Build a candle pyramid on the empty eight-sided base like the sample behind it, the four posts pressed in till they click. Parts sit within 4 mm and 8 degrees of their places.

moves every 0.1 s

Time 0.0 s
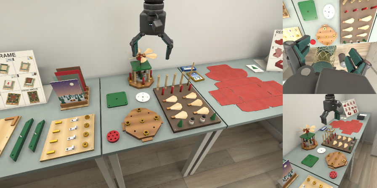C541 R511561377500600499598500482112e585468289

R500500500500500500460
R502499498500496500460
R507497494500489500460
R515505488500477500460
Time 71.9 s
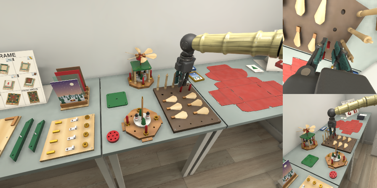C541 R559622416500600499466501594026e631535324

R501518499e502510503
R501515500e501507502
R500509500e500504502
R499506500e500503501
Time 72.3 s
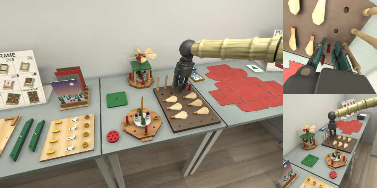C541 R560629415500600499465501594026e631539325

R500503500e500502501
hold
R500501500
R499500500500501500483
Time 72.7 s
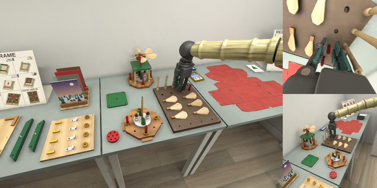C541 R560630416500600499466501594026e631539325

hold
hold
hold
hold
hold
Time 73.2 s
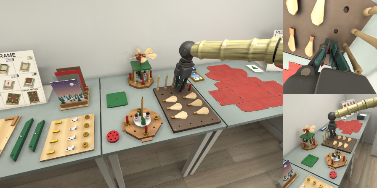C541 R560630416500600499466501594011e631539325

R500492499
R499483499
R493474496
R484470490e497486496
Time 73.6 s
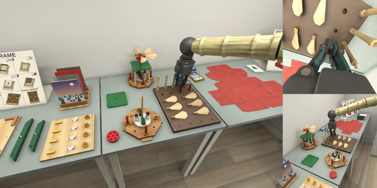C541 R559623415500600499466501594011e631535324

R469471481e494484497
R456475472e488481500
R447480467e483479502
R445486465e480482505
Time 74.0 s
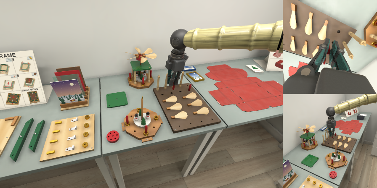C541 R542613404500600500466500594011e626528324

R445492465e477484507
R445496465e474486509
R443500465500499500500e472488510
R443503465e470491512
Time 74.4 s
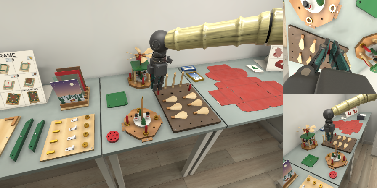C541 R518610389501600500466500594011e615521327

R446509466e469494513
R452515469e469497514
R465519477
R478520486
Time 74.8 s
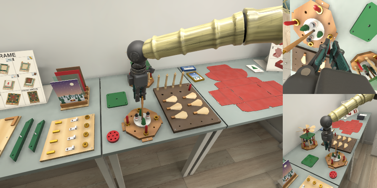C541 R498616376501600500465500594011e602519333

R490516494
R497510499
R500505500
R500503500
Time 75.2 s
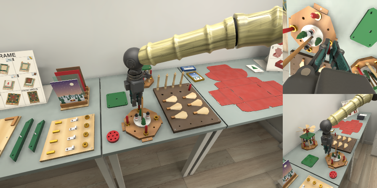C541 R495621375501600500466500594011e599520334

hold
R500500500
hold
hold
R500504501
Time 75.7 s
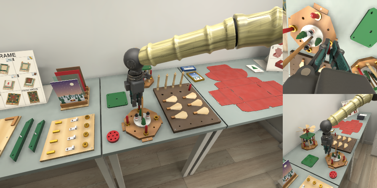C541 R495621375501600500466500594011e600521335

R499508501500501501500
R499509501
R500507500e501505502
R500505500e501505502
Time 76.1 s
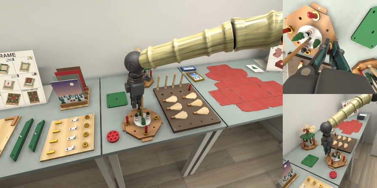C541 R495625375500600500466500594011e600522335

R500503500e499504502
R499502500
hold
hold
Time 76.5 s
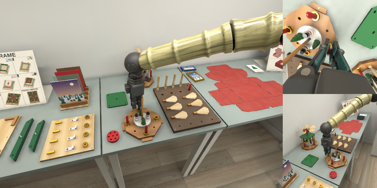C541 R495626375500600500466500594011e599523336

hold
R500499500500500500509
hold
R500500500
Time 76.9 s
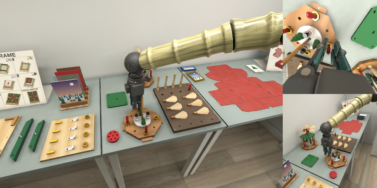C541 R495625375500600500466500594021e600523336

hold
R500495500
R500486499
R502475501500500500506
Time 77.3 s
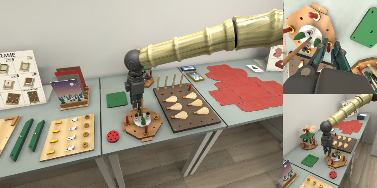C541 R495622375500600500466500594021e600522335

R507467504500502500500e509487489
R519463511500506500500e517488486
R535464520500510500500e525489482
R546467527500513500500e529491480
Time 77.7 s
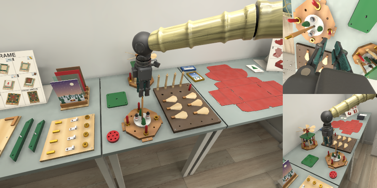C541 R506606382500600500477500597027e607516329

R551473530500514500500e529495481
R553478532500515500500e527498483
R555483532500516499500e525500485
R556487532500516499500e522502487
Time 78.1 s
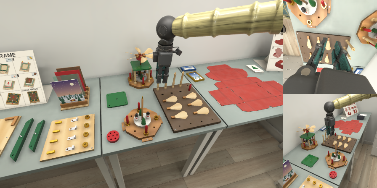C541 R529597395500600500499500600027e619515321

R556490533500516499500e519503489
R555495533500516499500e517506491
R555500533500516500500e515508494
R555508533501516500500e513511497
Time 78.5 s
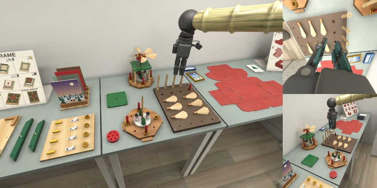C541 R554596409499600499523501597027e627518317

R554516532501515499500e512514500
R548528528500513499500e509518504
R538540523500511499500e507521507
R525545516501507499500e505522508
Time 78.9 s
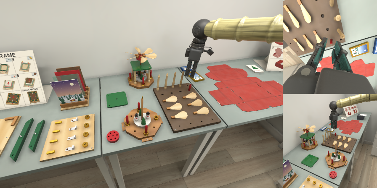C541 R573609420499600499541501591027e631526318

R511538508501503499500e503517507
R502527502
R499516500
R499508500
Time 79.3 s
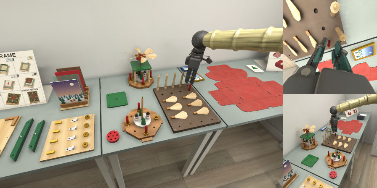C541 R575620422500600500542500591027e632531321

R499504500
hold
hold
hold
hold
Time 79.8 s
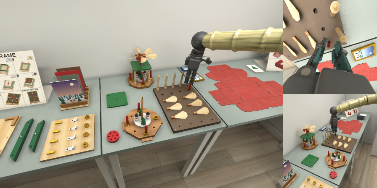C541 R574621422500600500542500591027e632532321

R499508499500501500500
R499516499
R499519500
R499516500
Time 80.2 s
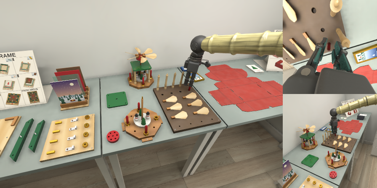C541 R574626421500600500543500590027e632533322

R499511500e501508503
R499506500
R500503500
hold
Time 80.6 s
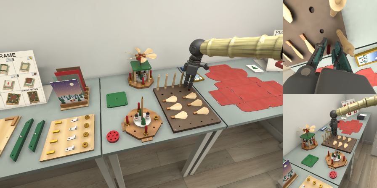C541 R574630421500600500543500590027e632535323

hold
R499500500500500500483
hold
hold
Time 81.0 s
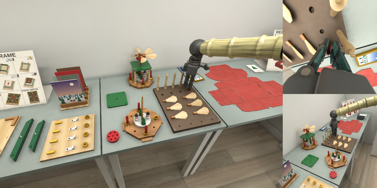C541 R574630422500600500543500590011e632536323

hold
hold
R500500500500500500497
R500500500500500500507
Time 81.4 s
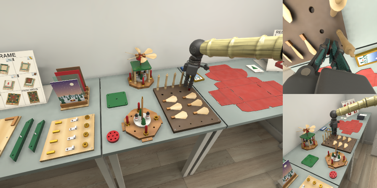C541 R574630422500600500543500590011e632536323

hold
hold
hold
hold
hold
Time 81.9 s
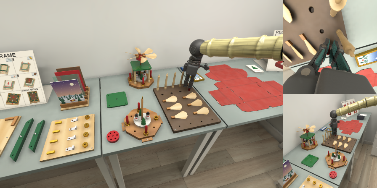C541 R574630422500600500543500590011e632536323

R500492500
R499484499
R497475497500501500500
R493470493500503500500e500486493
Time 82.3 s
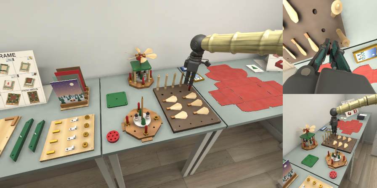C541 R573622421500600500544500590011e632532321

R481468482499507500500e499480490
R470469470499512500500e497474488
R462474462500515499500e495472488
R459481459500517499500e493473489
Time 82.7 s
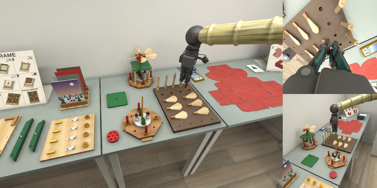C541 R560610408501600501560499580011e631522317

R457489457499517500500e490475491
R456494456499518501500e488476493
R456498456499518501500e485477495
R455500456499518500500e482478497
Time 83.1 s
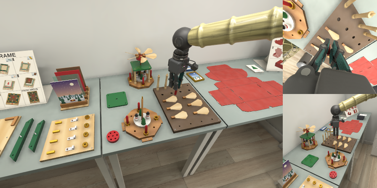C541 R542608389501600500579499562011e626511313

R455505456499518500500e479480500
R456510457499517500500e476480502
R460515460499516501500e475483504
R465520465499514501500e475488506
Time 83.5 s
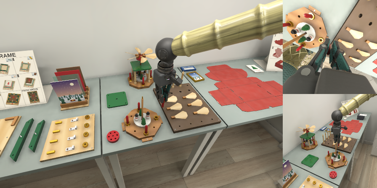C541 R524613371501600499591499541011e616502314

R476521476500510501500e481495507
R487519487500506500500e488501508
R495514495e496503506
R498509499e498503504
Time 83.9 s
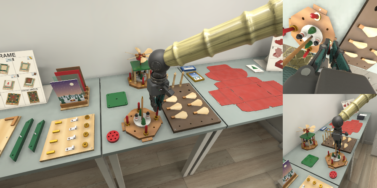C541 R519620366501600499594499534011e609501316

R499504500e499502502
R499502500e500500501
hold
hold
hold
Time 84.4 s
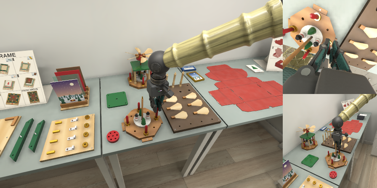C541 R519621366501600499594499534011e609502317

R500504500499500501500
R500508500499500502500
R500510500
R500509499
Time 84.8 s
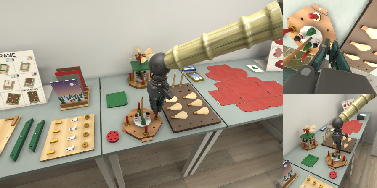C541 R519623366499600498594501534011e610503318

R500507499
R500505500
R500503500
R500502500
